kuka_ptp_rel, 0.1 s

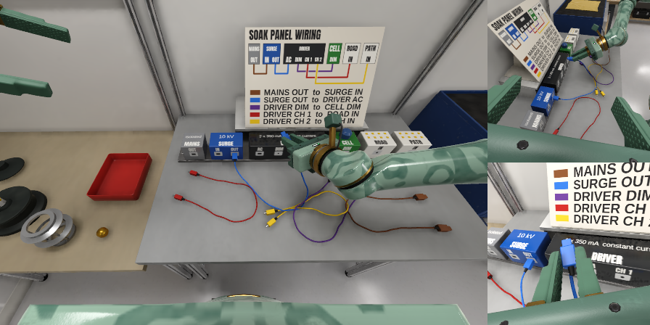R joints 89 50 -117 127 8 -62 -63, 501 -126 180, 83 38 -40, 42 -91 1, 17. L joints 47 72 -12 106 -73 90 -84, 421 287 432, 23 -89 -39, -96 -16 -22, 110. Torso joints 394. Base. Head 0 52. Camera 122 0 564, 62 0 -79, 0 -100 0

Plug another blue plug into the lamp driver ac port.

R: PTP_REL {A1 -3.51, A2 -4.95, A3 1.66, A4 -2.42, A5 6.18, A6 -8.68, A7 3.98}
R: GRIP(0.0)
L: PTP_REL {A1 -0.03, A2 0.01, A3 0.02, A4 0.06, A5 0.01, A6 -0.05, A7 0.05}
